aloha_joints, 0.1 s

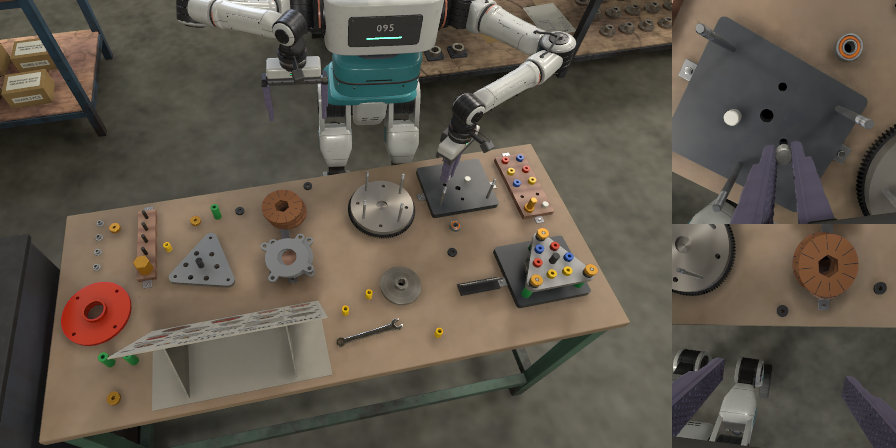R joints 134 57 -107 116 -61 98 -123, 362 -252 240, 0 0 -100, 0 -100 0, 128. L joints 98 39 -100 102 -85 84 -73, 457 168 64, 0 0 -100, 71 -71 0, 16. Torso joints 299. Base. Camera 1304 -212 1157, -54 4 -84, 7 100 0
[1.706, 0.688, -1.744, 1.784, -1.485, 1.464, -1.272, 0.13, 2.336, 0.997, -1.875, 2.021, -1.057, 1.712, -2.142, 1.00, 0.299, 0.000, 0.000, 0.000]

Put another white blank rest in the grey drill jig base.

[1.699, 0.689, -1.746, 1.782, -1.491, 1.458, -1.274, 0.00, 2.336, 0.996, -1.875, 2.021, -1.057, 1.712, -2.142, 1.00, 0.299, 0.000, 0.000, 0.000]
